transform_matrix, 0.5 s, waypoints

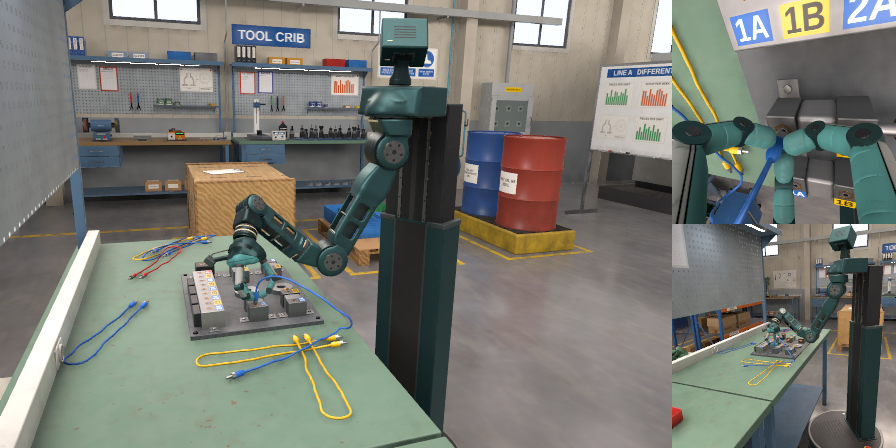R 472 -112 913, 4 32 -95, -93 -33 -15, 12, tips 0 -17 136, 8 4 132, -14 8 136. Base. Camera 1268 820 1414, -74 -63 -24, -65 76 2
matrix: 0.363 -0.931 0.041 0.472 -0.887 -0.332 0.321 -0.112 -0.285 -0.153 -0.946 0.913; gripper: 0.012; thumb: 0.000 -0.017 0.136; index: 0.008 0.004 0.132; middle: -0.014 0.008 0.136
base: 0.000 0.000 0.000

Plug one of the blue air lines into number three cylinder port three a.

matrix: 0.356 -0.934 -0.003 0.472 -0.934 -0.356 0.004 -0.109 -0.005 0.001 -1.000 0.915; index: 0.009 0.005 0.132; middle: -0.013 0.008 0.136
